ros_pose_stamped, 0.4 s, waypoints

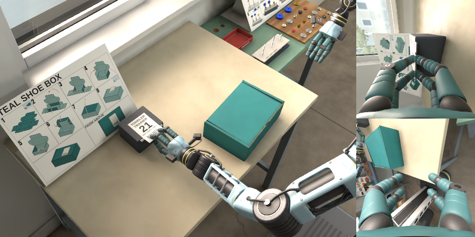R 438 -250 932, 0 64 -77, 0 -77 -64, 49, tips 18 -32 131, 19 33 131, -19 33 131, -19 -33 131. L 643 383 860, 98 -1 -21, -21 0 -98, 0, tips 18 3 130, 19 -6 131, -19 -6 130, -19 3 130. Base. Camera 109 854 1866, 42 -45 -79, -72 -69 1
right_pose: {position: {x: 0.4382, y: -0.2504, z: 0.9316}, orientation: {x: -0.941, y: -0.001, z: 0.000, w: 0.339}}
right_gripper: {position: 0.0490}
right_thumb: {thumb_x: 0.0183, thumb_y: -0.0323, thumb_z: 0.1313}
right_index: {index_x: 0.0186, index_y: 0.0329, index_z: 0.1315}
right_middle: {middle_x: -0.0186, middle_y: 0.0334, middle_z: 0.1309}
right_ring: {ring_x: -0.0186, ring_y: -0.0332, ring_z: 0.1314}
left_pose: {position: {x: 0.6426, y: 0.3827, z: 0.8596}, orientation: {x: -0.544, y: 0.554, z: -0.449, w: 0.443}}
left_gripper: {position: 0.0000}
left_thumb: {thumb_x: 0.0183, thumb_y: 0.0032, thumb_z: 0.1298}
left_index: {index_x: 0.0186, index_y: -0.0063, index_z: 0.1306}
left_middle: {middle_x: -0.0186, middle_y: -0.0065, middle_z: 0.1300}
left_ring: {ring_x: -0.0186, ring_y: 0.0032, ring_z: 0.1302}
base: {forward: 0.0000, left: 0.0000, turn_left: 0.000}

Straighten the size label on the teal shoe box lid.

right_pose: {position: {x: 0.4771, y: -0.1792, z: 0.9424}, orientation: {x: -0.952, y: -0.009, z: -0.018, w: 0.307}}
right_gripper: {position: 0.0297}
right_thumb: {thumb_x: 0.0183, thumb_y: -0.0220, thumb_z: 0.1302}
right_index: {index_x: 0.0186, index_y: 0.0191, index_z: 0.1293}
right_middle: {middle_x: -0.0186, middle_y: 0.0196, middle_z: 0.1293}
right_ring: {ring_x: -0.0186, ring_y: -0.0199, ring_z: 0.1292}
left_pose: {position: {x: 0.6134, y: 0.3781, z: 0.9088}, orientation: {x: -0.544, y: 0.553, z: -0.449, w: 0.443}}
left_gripper: {position: 0.0003}
left_thumb: {thumb_x: 0.0183, thumb_y: -0.0238, thumb_z: 0.1107}
left_index: {index_x: 0.0186, index_y: 0.0340, index_z: 0.0944}
left_middle: {middle_x: -0.0186, middle_y: 0.0322, middle_z: 0.0972}
left_ring: {ring_x: -0.0186, ring_y: -0.0348, ring_z: 0.0962}
base: {forward: 0.0001, left: 0.0001, turn_left: 0.000}
